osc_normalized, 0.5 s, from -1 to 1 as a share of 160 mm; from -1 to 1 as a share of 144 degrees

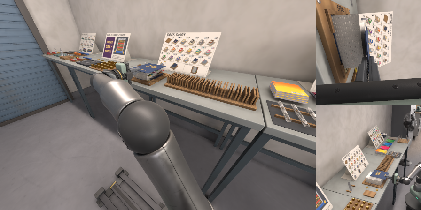R 644 160 83, 71 -71 0, 0 0 100, 2. Base. Head -9 34. Camera 20 137 255, 82 -12 -56, -15 -99 0

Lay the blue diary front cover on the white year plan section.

[0.249, -0.012, 0.086, -0.001, 0.000, 0.008, 1.00, 0.000, 0.000, 0.000, 0.000, 0.000]
